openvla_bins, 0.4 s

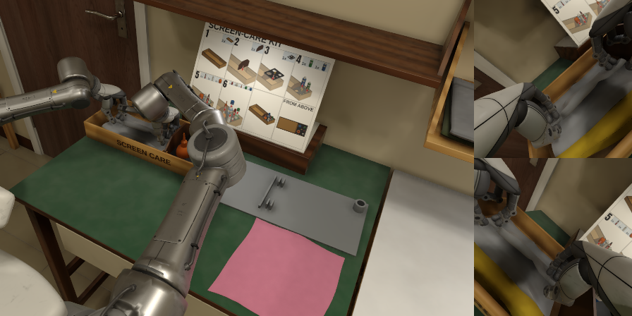R -229 -64 1216, -7 74 66, 28 -62 73, 20, tips 16 33 134, 26 69 136, 7 69 135, -11 43 71. L -399 -131 1270, -8 75 66, -56 51 -65, 10, tips 17 -39 132, 25 -65 134, 7 -65 134, -11 -43 69. Base. Camera 800, 9 -75 -65

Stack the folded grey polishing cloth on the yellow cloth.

128 133 132 128 128 128 49 128 128 128 128 128 128 128 128 128 128 128 128 127 133 132 129 128 128 48 127 137 131 129 123 130 128 124 130 128 128 130 128 128 128
